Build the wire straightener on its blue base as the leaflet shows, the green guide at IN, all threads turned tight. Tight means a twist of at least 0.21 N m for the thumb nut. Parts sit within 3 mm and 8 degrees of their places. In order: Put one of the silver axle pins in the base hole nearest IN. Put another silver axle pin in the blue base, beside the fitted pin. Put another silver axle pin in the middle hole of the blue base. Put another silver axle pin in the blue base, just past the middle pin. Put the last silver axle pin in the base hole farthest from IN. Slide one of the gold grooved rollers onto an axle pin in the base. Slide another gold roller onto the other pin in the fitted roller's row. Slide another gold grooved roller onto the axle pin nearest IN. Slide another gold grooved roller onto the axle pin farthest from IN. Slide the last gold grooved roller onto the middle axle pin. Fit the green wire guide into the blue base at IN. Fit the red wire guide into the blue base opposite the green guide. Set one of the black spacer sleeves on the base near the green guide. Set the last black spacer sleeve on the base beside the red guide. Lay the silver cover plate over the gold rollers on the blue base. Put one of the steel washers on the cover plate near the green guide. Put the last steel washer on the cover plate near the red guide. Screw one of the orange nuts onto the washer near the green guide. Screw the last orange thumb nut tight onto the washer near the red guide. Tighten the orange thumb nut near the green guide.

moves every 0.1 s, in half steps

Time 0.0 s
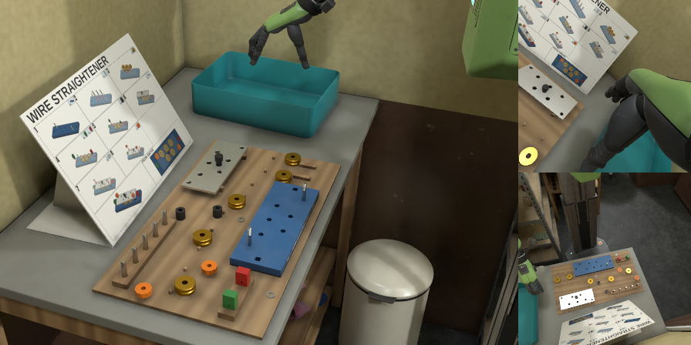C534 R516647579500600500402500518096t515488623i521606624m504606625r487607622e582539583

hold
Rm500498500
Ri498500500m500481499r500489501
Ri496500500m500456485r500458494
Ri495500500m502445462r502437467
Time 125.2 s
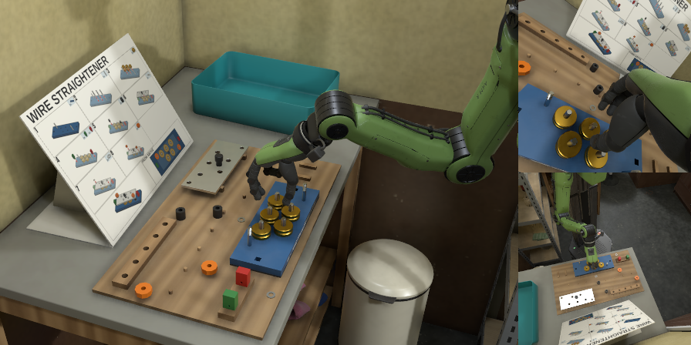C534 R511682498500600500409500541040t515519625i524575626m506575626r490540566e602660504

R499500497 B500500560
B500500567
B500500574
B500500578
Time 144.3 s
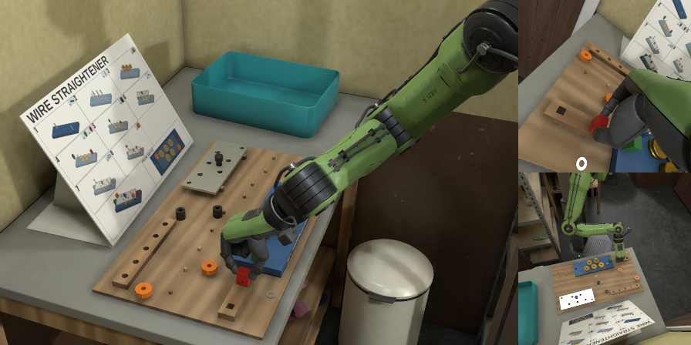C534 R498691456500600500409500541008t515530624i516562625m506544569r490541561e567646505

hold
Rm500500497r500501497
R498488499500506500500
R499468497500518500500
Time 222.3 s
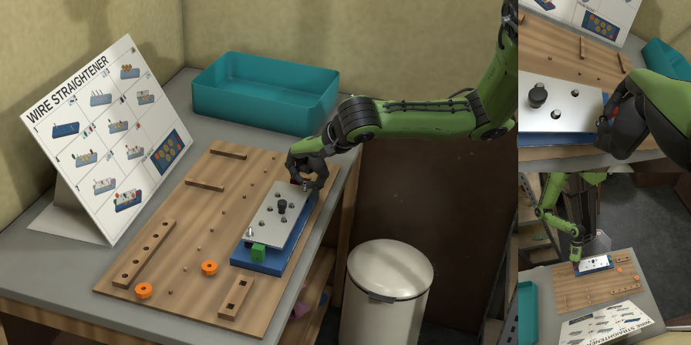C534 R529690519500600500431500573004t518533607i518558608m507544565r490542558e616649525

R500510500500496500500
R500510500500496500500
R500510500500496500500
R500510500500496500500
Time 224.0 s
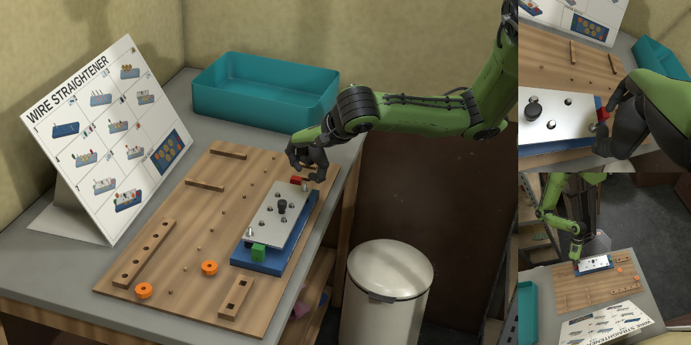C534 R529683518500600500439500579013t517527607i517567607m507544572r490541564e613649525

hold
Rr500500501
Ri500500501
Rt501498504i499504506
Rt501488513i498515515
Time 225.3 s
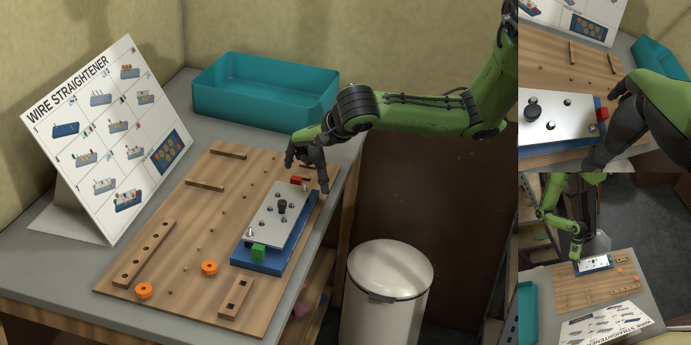C534 R529683518500600500438500579064t515492624i515600625m507543574r490540566e613649525

R470484467500478500500i500485501
R461486457500468500500t500511500i500490500
R457494451500466500500t500512500i500490500
R454498448500464500500t500514500i500489500
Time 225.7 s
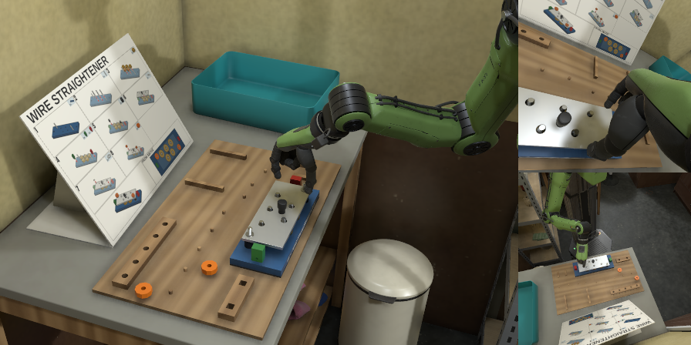C534 R520680509500600500423500563038t515510625i515582626m507543574r490540566e608654518

R449500444499464502500t500512500i500490500
R445500438499464502500t500502500i500498500
R442500434500464500500t500506499i501494499m500500497r500500498
R440498429500464500500t500502500i500497500m499500500r500500501
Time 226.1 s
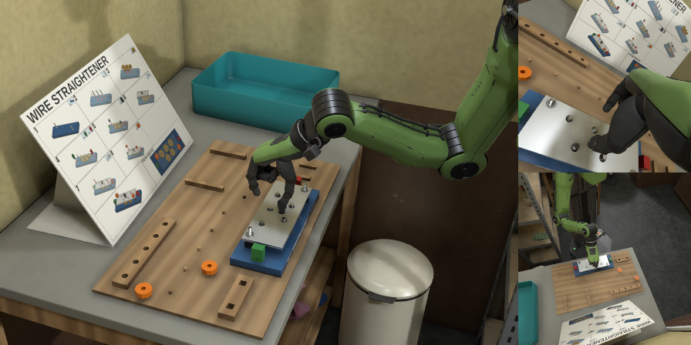C534 R509680497500600500409500541025t515519624i515574625m506543573r490540565e599659506

R437498426500464500500t500499500i500499500m500500501r500500501
R432500422499464502500t500502500i500496500m500500501r500501500
R430504421499466502500t500501500i500499500m500500501r500501500
R430514421500466500500t500504499i500496499m500500499r500500499
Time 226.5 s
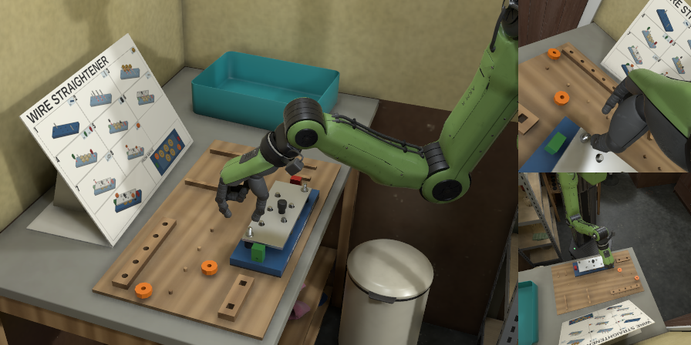C534 R495681481500600500401500517022t515520624i515572625m506543574r490541566e587661490

R434526422500468500500t500501500i500501500m500500501r500499501
R445542433499474502500t500499500
R458554449499482502500t500499501
R474558468499488502500
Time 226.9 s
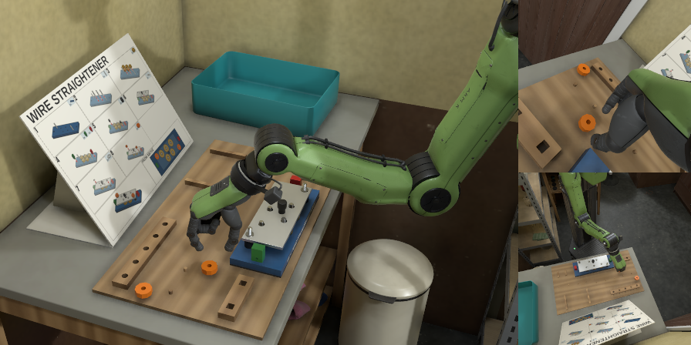C534 R484690469500600500400500500023t515520624i515573625m506543575r490540566e579659478

R486550482
R494532493500498500500
hold
hold
hold
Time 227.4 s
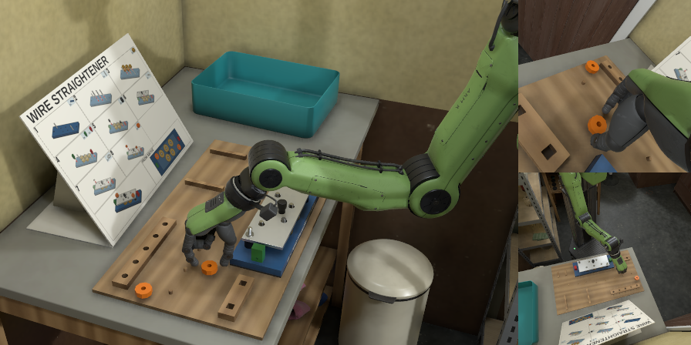C534 R483695467500600500400500498022t515521625i515573625m506543575r490540566e578659476

R501506498
R501510498
R501514498
R500514500
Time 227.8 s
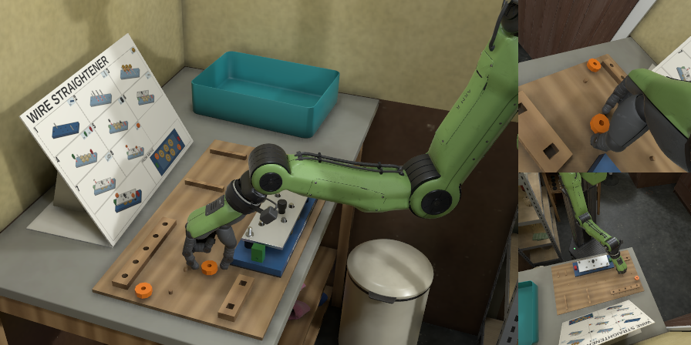C534 R483698467500600500400500498022t515521625i515573625m506543575r490540566e579659476

hold
hold
hold
Rt500506500i500495500
hold
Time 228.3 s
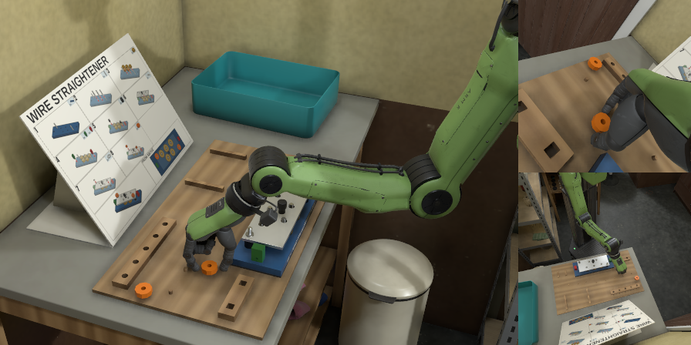C534 R483698467500600500400500498018t515523625i515571625m506543575r490540566e579659476

Rt500506500i500495500
Rt500505500i500495500
Rt500505500i500495500
Rt500502499i500498499
R500500500500500500500t500506498i500494498m500500498r500501498
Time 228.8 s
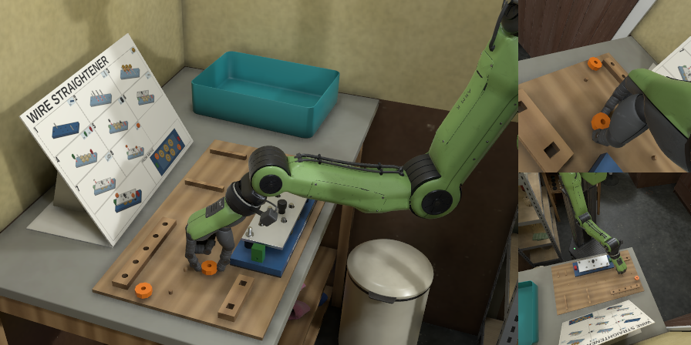C534 R483698467500600500400500498013t515527625i515567626m506543575r490540566e579659476

Rt501510497i501490497m500500497r500500497
Rt501512497i502489497m500500497r500500497
Ri502489497m500500497r500500497
Rm500500497r500500497
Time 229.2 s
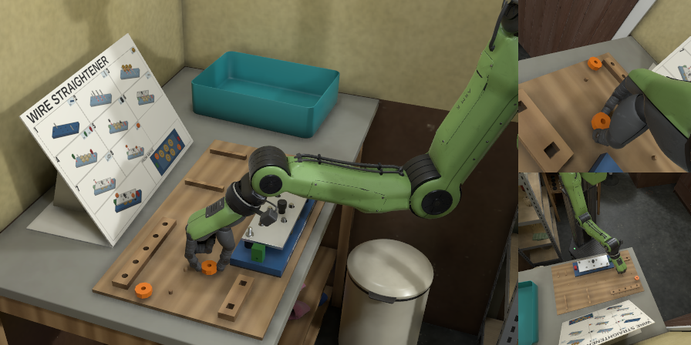C534 R483698467500600500400500498011t515528624i516566625m506543571r490540562e579659476

Rm500500497r500500497
Rm500500497r500500497
R507490505500502500500
R516472513500506500500m500500497r500501497
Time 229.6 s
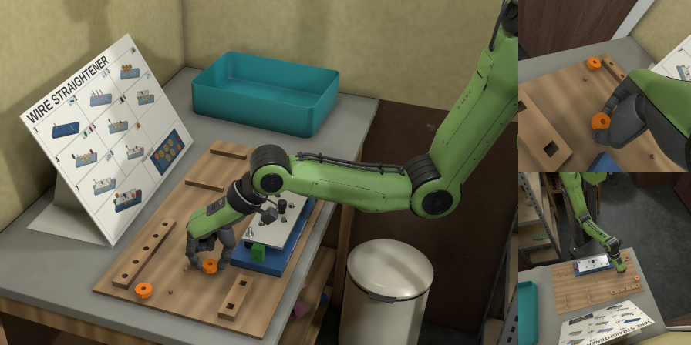C534 R483697468500600500400500499012t515528624i516566625m506543567r490540559e579660477

R532456528500510500500
R546446542500514500500m500500497r500501498
R556444550500518500500
R559448551500522500500m500501498r500501499
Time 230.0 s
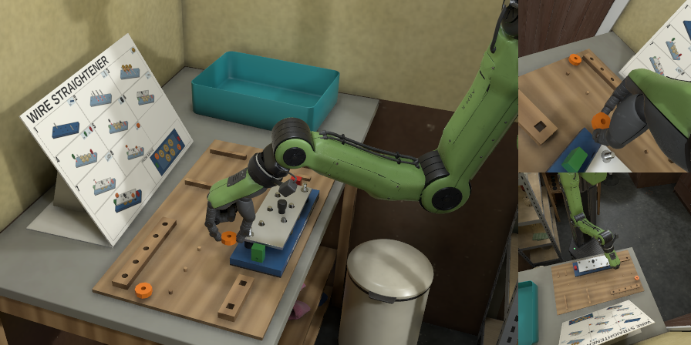C534 R493686476499600500400499510012t515528624i516566625m507544564r490542557e585661483

R554460549501520498500
R546476542501518498500
R533488530501514498500
hold
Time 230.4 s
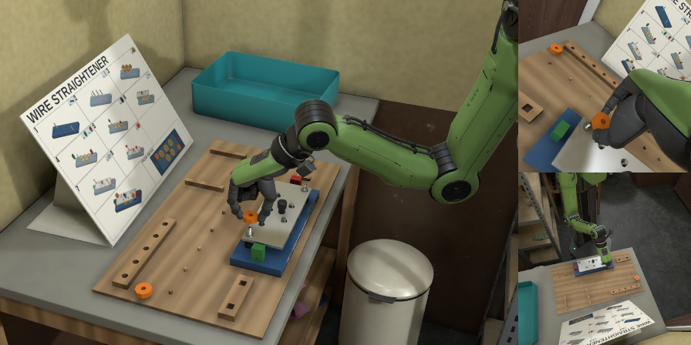C534 R502681484500600500402500521012t515528624i516566625m506544563r490542556e592662491

R503498503500502500500
hold
hold
R501500498
R500502496500498500500
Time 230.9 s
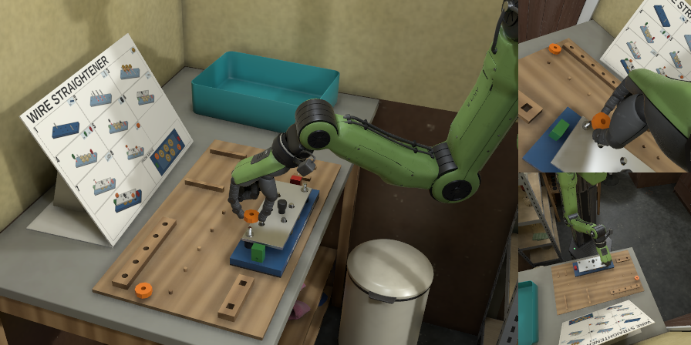C534 R502681484500600500402500521012t515528624i516566625m506544563r490542556e592662491

R497502490500496500500
R497504490500494500500
R497502490
R497504490500496500500
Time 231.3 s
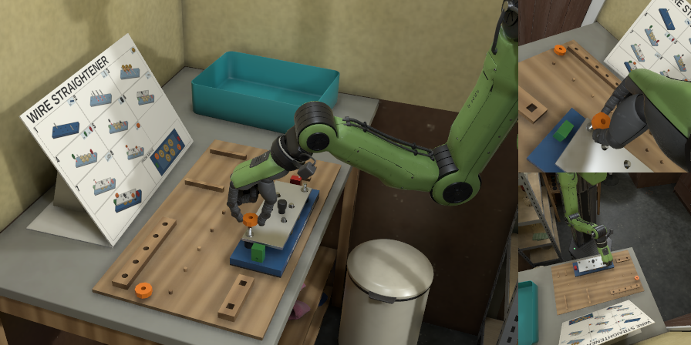C534 R501682482500600500402500518012t515528624i516566625m506544563r490542556e592662490

R498502493500496500500
R500502496
R501502498
R500504500
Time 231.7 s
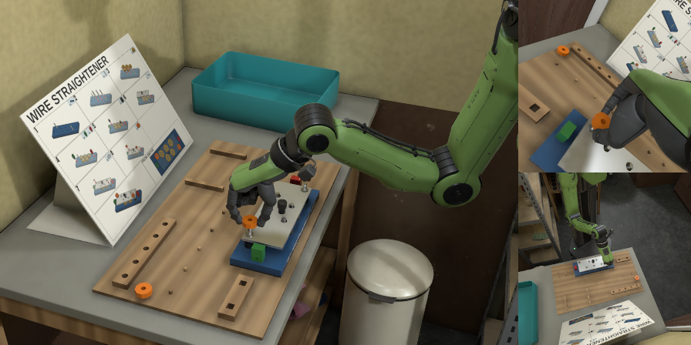C534 R501682481500600500401500517012t515528624i516566625m506544563r490542556e592662489

R500504500
R500504500
R500504500
R500504500
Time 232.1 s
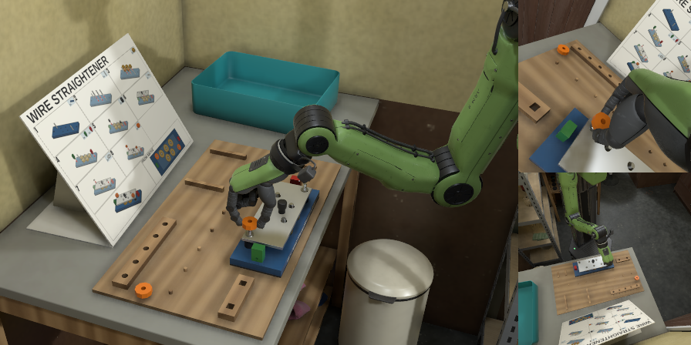C534 R501683481500600500401500517012t515528624i516566625m506544563r490542556e592662489

R500504500
R500504500
R501504498
R501506498
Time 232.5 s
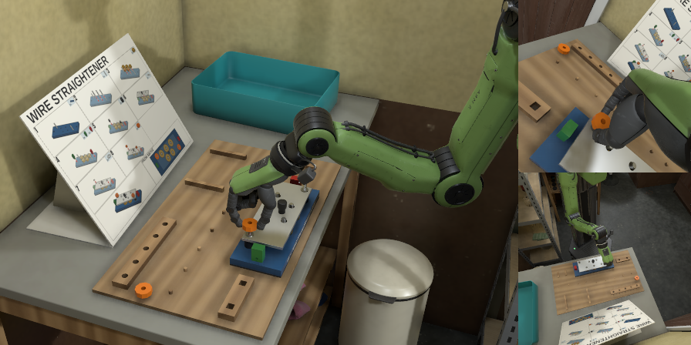C534 R501684481500600500401500517012t515528624i516566625m506544563r490542556e593662489

R500506500
R500508500
R500506500
hold
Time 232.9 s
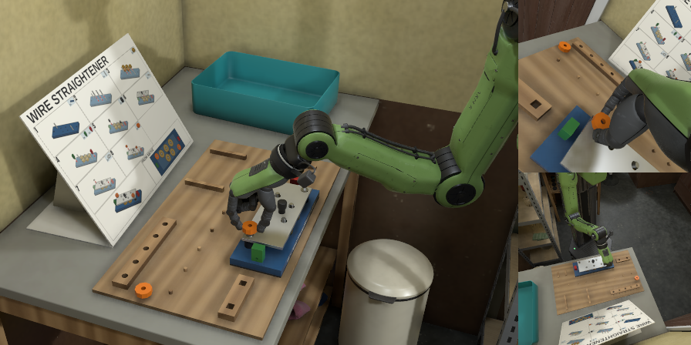C534 R501686481500600500401500517012t515528624i516566625m506544563r490542556e593663489

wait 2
R503498499500498500500t501506499i501495499
R508498497t501500500i500499500
R510496495t500498500i500501500
R513496499500500500500t500496500i500501500
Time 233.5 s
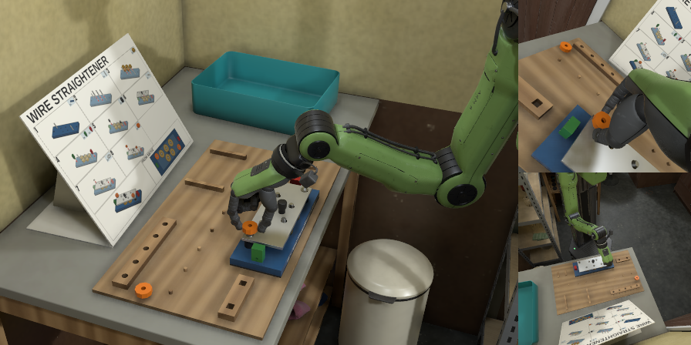C534 R502685481500600500401500516014t516528624i515570626m506544563r490542556e594663488

R514498501t500495500i501501499
R514498503500502500500t500491500i501504499m500499503r500499502
R513498505t500492500i500504499m500500506r500499505
R515498506500502500500m500499507r500498506
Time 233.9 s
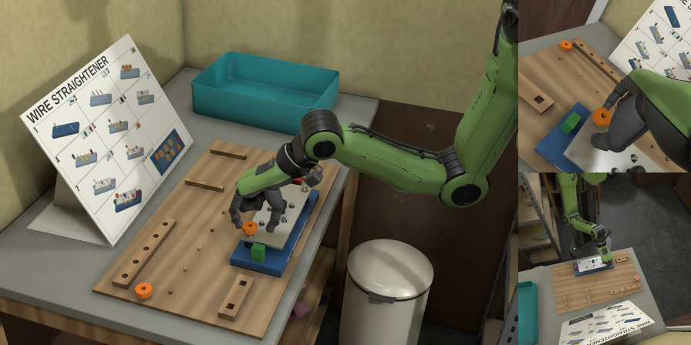C534 R504685481500600500401500517027t515520624i516579625m507544566r490541558e596663489

R514500508500502500500t500497500i499500500m500500506r500499506
R512500509501504498500m500500505r500499505
R512500509i499495500
R512500507500502500500r500500502
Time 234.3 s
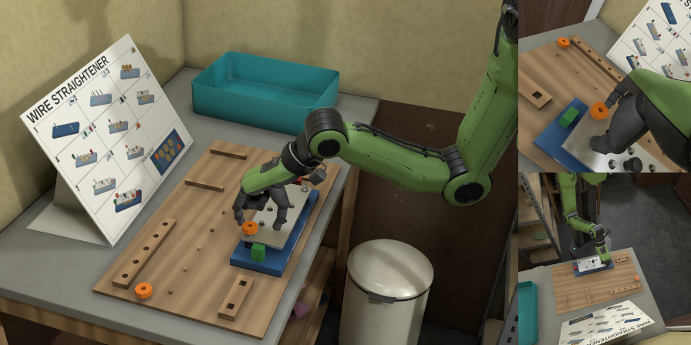C534 R506685483500600500402500518031t515517624i515583625m506544573r490540565e598663491

R514502503500502500500i499493500m500500501
R514500501i500492500
R515500500i501491499
R516502498i502491499
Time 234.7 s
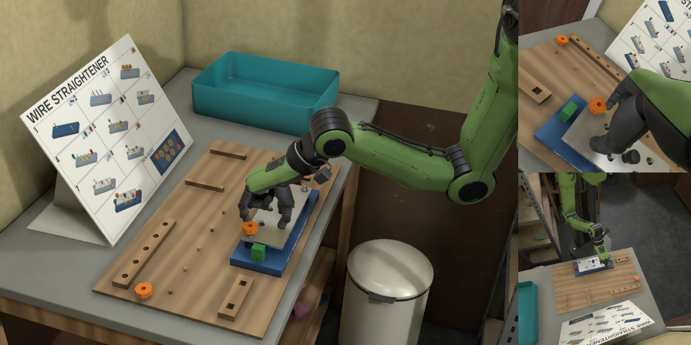C534 R508685483500600500402500519031t515517624i513582625m506544574r490540566e600663492

R515502495500498500500i502490499
R513500490
R511498487500496500500
R510500485500496500500i503494500
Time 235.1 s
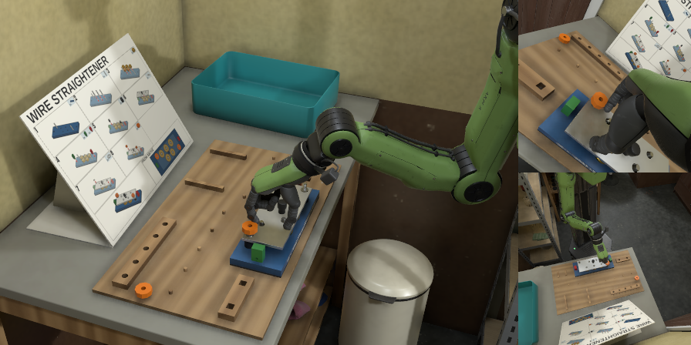C534 R511685483500600500402500518027t515517624i514575624m507544574r490540566e603663492

R507502483500494500500
R502502484500494500500i502500501
R500502483500494500500i501503501
R498502484500494500500i501505501
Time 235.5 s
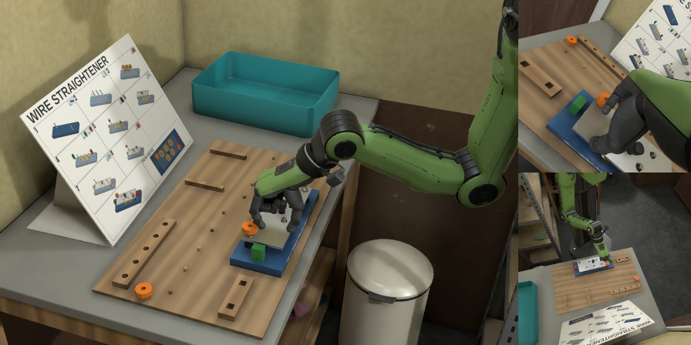C534 R512685480500600500401500515025t515517624i516570625m507544574r490540566e604664490

R495502485500494500500i501507501
R493500484500494500500i500508501
R491500486i500509501
R489502489501496498500i499510501
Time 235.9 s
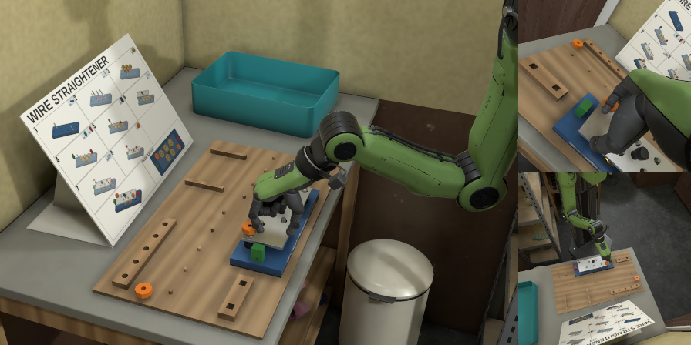C534 R512685478499600500401499511026t515517624i516572625m507544574r490540566e603664488

R487502490i499511501
R486502492500498500500i499513501
R483502495i498514500
R483502500i498514500
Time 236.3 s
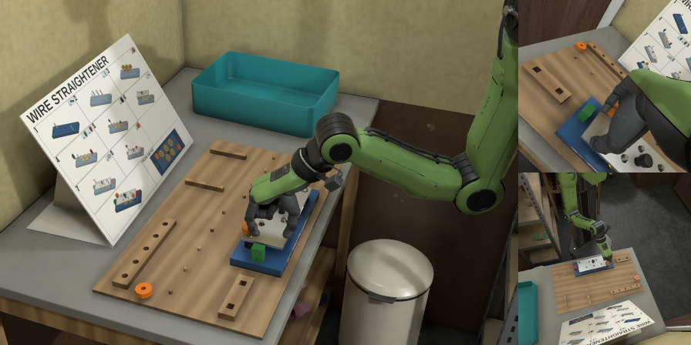C534 R510685476500600500400500509027t515517624i517574626m507544574r490540566e601664486

R482500502500500500500i497514500
R485500505
R488500508500502500500i497507499
R490500509500504500500i498502499
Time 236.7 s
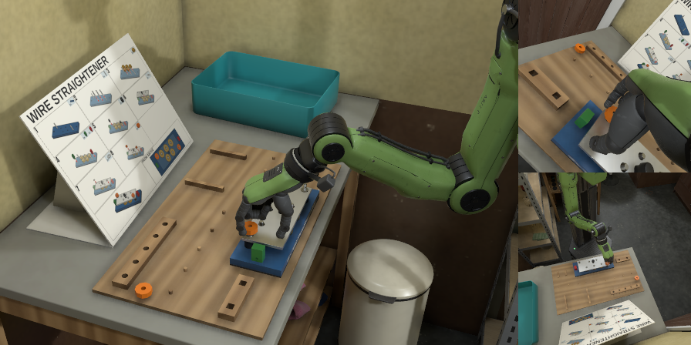C534 R507685476500600500400500510033t515517624i515586626m507544574r490540566e599664486

R489500511500504500500i498500499
R491500512500504500500i499497500
R495500513500506500500i500495500
R497500512i501493500
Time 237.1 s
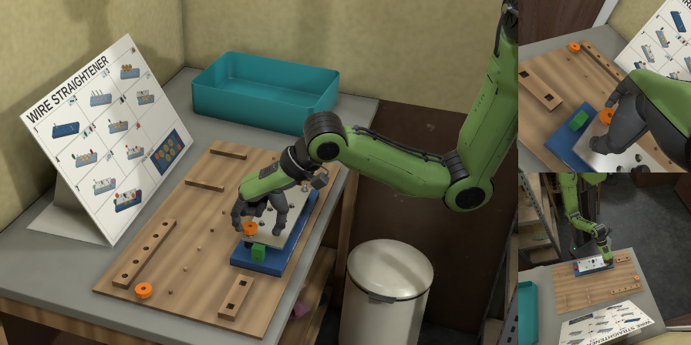C534 R505685478500600500401500513032t515517624i514585625m507544574r490540566e597663487

R497500512500506500500i501493500
R499500513i501493500
R503500514500506500500i501493500
R506500513i500493500
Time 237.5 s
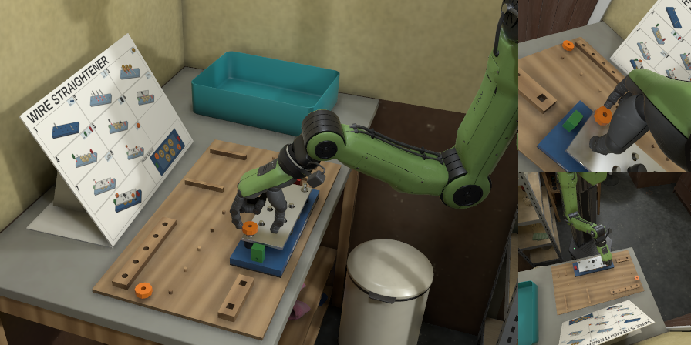C534 R505685481500600500401500516031t515517624i515581625m507544574r490540566e597663489

R510500513500504500500
R511502511500504500500i500493500
R513502510i500492500
R515500506501502498500
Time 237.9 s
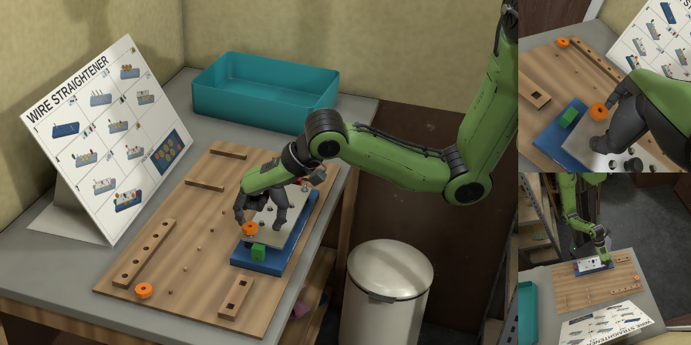C534 R506685483499600500402499519030t515517624i515581626m507544574r490540566e598663491

R516500502i501491499
R515502500i501491499
R516502498
R516500493i502491499
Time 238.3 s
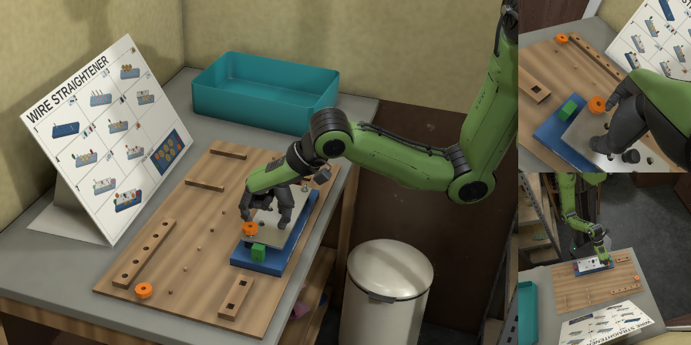C534 R508685484500600500402500519029t515517624i514579625m507544574r490540566e600663492

R514500491500498500500
R511500487
R510500487500496500500
R508500484500494500500i502497500
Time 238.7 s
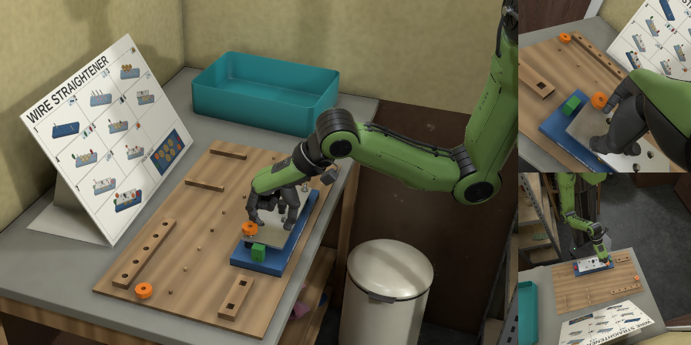C534 R511685483500600500402500518026t515517624i515572624m507544574r490540566e603663492

R507500483500494500500i502501501
R504502484500494500500i502503501
R502502484500494500500i501505501
R498502484500494500500i500507501
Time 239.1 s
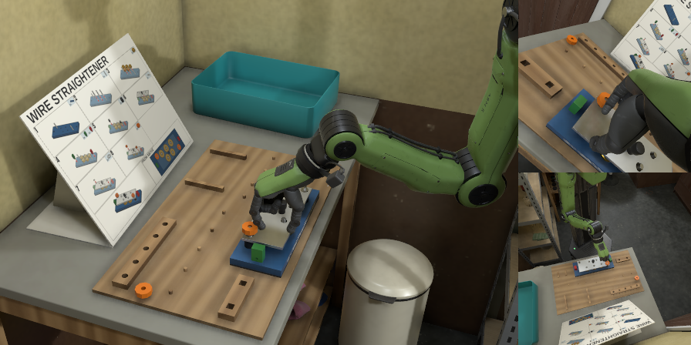C534 R512685480500600500401500515025t515517624i516571625m507544574r490540566e604664490

R494502483500494500500i500508501
R491500484500494500500i500509501
R491500486i500510501
R487502489500496500500i499511501
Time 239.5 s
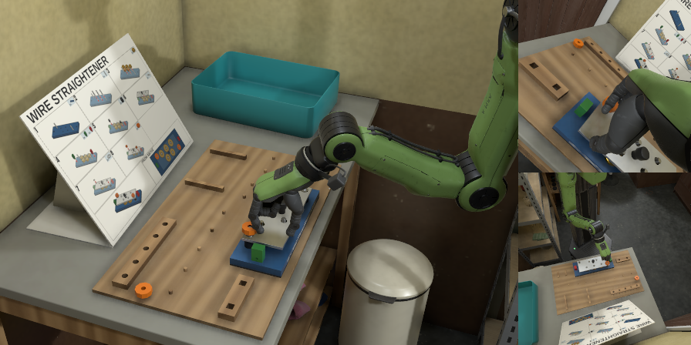C534 R512685478500600500401500511026t515517624i516572625m507544574r490540566e603664487

R487502490i499513500
R486502492500498500500i499514500
R483500495i498515500
R481500499i498515500
